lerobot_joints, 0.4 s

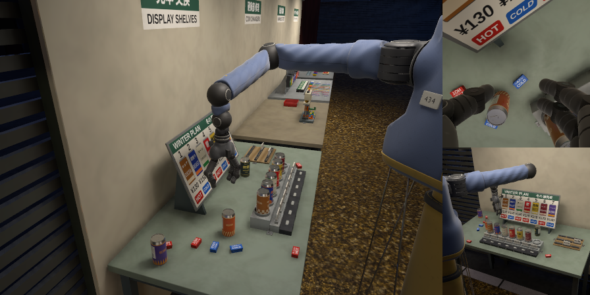R joints 88 73 -102 112 -77 -7 -65, 606 -526 186, 0 -1 -100, -97 -23 0, 63, tips 0 -43 176, 15 42 178, -15 42 178. Torso joints 909. Base. Camera 997 533 797, -32 -87 -38, -94 35 -1
{"j1.pos": 87.6, "j2.pos": 73.0, "j3.pos": -102.0, "j4.pos": 112.2, "j5.pos": -77.4, "j6.pos": -6.7, "j7.pos": -64.7, "grip.pos": 42, "thumb_x.pos": 0.0, "thumb_y.pos": -43.5, "thumb_z.pos": 176.5, "index_x.pos": 15.2, "index_y.pos": 42.4, "index_z.pos": 177.9, "middle_x.pos": -15.2, "middle_y.pos": 42.2, "middle_z.pos": 178.1, "t1.pos": 909.1, "forward.pos": 0.0, "left.pos": 0.0, "turn_left.pos": 0.0}

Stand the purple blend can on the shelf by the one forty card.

{"j1.pos": 86.4, "j2.pos": 61.0, "j3.pos": -100.6, "j4.pos": 101.3, "j5.pos": -76.7, "j6.pos": -5.6, "j7.pos": -80.6, "grip.pos": 42, "thumb_x.pos": 0.0, "thumb_y.pos": -43.8, "thumb_z.pos": 176.5, "index_x.pos": 15.2, "index_y.pos": 43.0, "index_z.pos": 178.0, "middle_x.pos": -15.2, "middle_y.pos": 42.6, "middle_z.pos": 178.1, "t1.pos": 909.4, "forward.pos": 0.0, "left.pos": 0.0, "turn_left.pos": 0.0}
